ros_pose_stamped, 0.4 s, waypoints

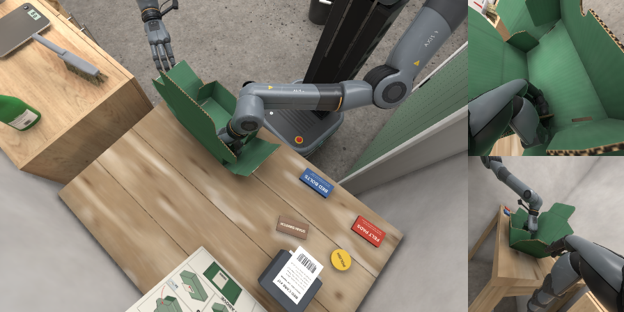R 581 -288 76, 20 45 -87, 36 79 50, 96, tips 17 -10 123, 29 102 125, 6 103 125, -18 103 121. L 625 84 3, 13 37 -92, -49 83 27, 0, tips 13 -29 109, 24 -42 100, 6 -45 64, -14 -43 56. Base. Camera 782 320 754, -20 -27 -94, -76 64 -2
right_pose: {position: {x: 0.5810, y: -0.2883, z: 0.0758}, orientation: {x: 0.207, y: 0.944, z: 0.251, w: 0.053}}
right_gripper: {position: 0.0957}
right_thumb: {thumb_x: 0.0168, thumb_y: -0.0095, thumb_z: 0.1230}
right_index: {index_x: 0.0287, index_y: 0.1021, index_z: 0.1248}
right_middle: {middle_x: 0.0056, middle_y: 0.1032, middle_z: 0.1247}
right_ring: {ring_x: -0.0177, ring_y: 0.1034, ring_z: 0.1208}
left_pose: {position: {x: 0.6252, y: 0.0839, z: 0.0026}, orientation: {x: -0.238, y: 0.950, z: 0.169, w: 0.112}}
left_gripper: {position: 0.0000}
left_thumb: {thumb_x: 0.0130, thumb_y: -0.0286, thumb_z: 0.1094}
left_index: {index_x: 0.0237, index_y: -0.0418, index_z: 0.1005}
left_middle: {middle_x: 0.0056, middle_y: -0.0448, middle_z: 0.0636}
left_ring: {ring_x: -0.0136, ring_y: -0.0431, ring_z: 0.0560}
base: {forward: 0.0000, left: 0.0000, turn_left: 0.000}

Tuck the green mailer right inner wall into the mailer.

right_pose: {position: {x: 0.5735, y: -0.2585, z: 0.1100}, orientation: {x: 0.251, y: 0.953, z: 0.163, w: 0.038}}
right_thumb: {thumb_x: 0.0168, thumb_y: -0.0098, thumb_z: 0.1236}
right_index: {index_x: 0.0285, index_y: 0.1029, index_z: 0.1248}
right_middle: {middle_x: 0.0056, middle_y: 0.1034, middle_z: 0.1246}
right_ring: {ring_x: -0.0177, ring_y: 0.1040, ring_z: 0.1209}
left_pose: {position: {x: 0.6229, y: 0.0863, z: -0.0144}, orientation: {x: -0.234, y: 0.951, z: 0.173, w: 0.106}}
left_thumb: {thumb_x: 0.0191, thumb_y: -0.0524, thumb_z: 0.0984}
left_index: {index_x: 0.0227, index_y: -0.0362, index_z: 0.1001}
left_middle: {middle_x: 0.0056, middle_y: -0.0443, middle_z: 0.0640}
left_ring: {ring_x: -0.0135, ring_y: -0.0430, ring_z: 0.0560}
